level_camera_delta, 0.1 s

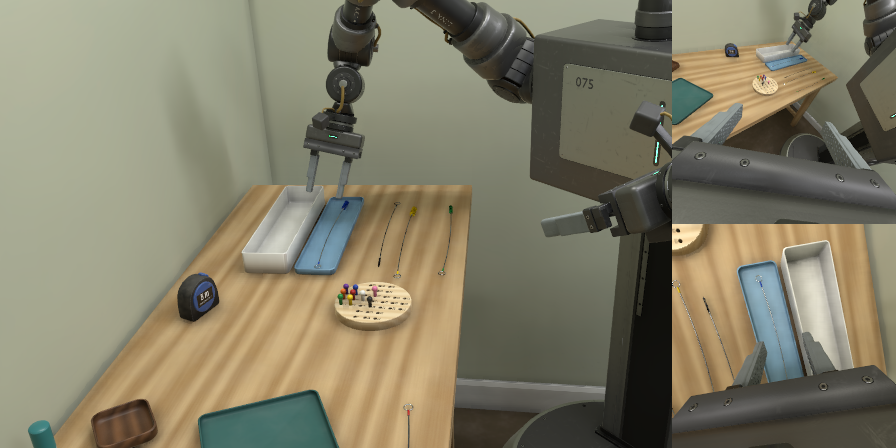R -67 541 1320, -27 92 -26, -95 -22 23, 51. L 265 360 753, -45 47 76, 85 -4 53, 110. Camera 650, -4 42 90, 100 8 0

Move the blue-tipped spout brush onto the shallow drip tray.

R498475499488500513506 L500500500
